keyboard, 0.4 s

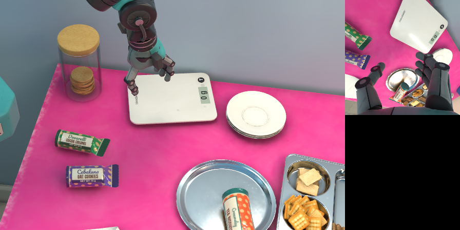R -6 900 909, 14 98 12, 77 -18 61, 61, tips 0 -43 122, 19 32 123, 0 32 123, -19 32 123. Camera 1090, 4 74 67, 100 -5 0

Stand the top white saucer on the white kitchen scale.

> d79 f42 w5 i3 l4 x19 thumb 0 11 0
